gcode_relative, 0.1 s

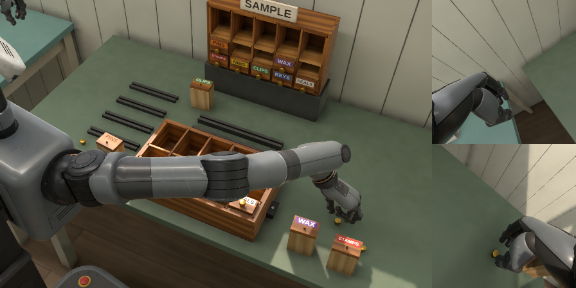R 533 -645 52, -1 -1 -100, 15 -99 1, 29, tips 17 24 123, 26 70 125, 6 70 124, -13 40 66. L 480 537 265, 0 0 -100, -97 -26 0, 20, tips 17 -29 124, 25 -65 125, 6 -65 124, -13 -40 66. Base. Camera -298 -806 1164, 56 39 -73, 57 -82 0

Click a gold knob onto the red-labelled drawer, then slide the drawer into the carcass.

T1 G91 G1 X0.2 Y0.6 Z-5.9 A0.0 B0.0 C0.0 S21.0
T2 G91 G1 X0.0 Y0.0 Z0.0 A0.0 B0.0 C0.0 S20.3
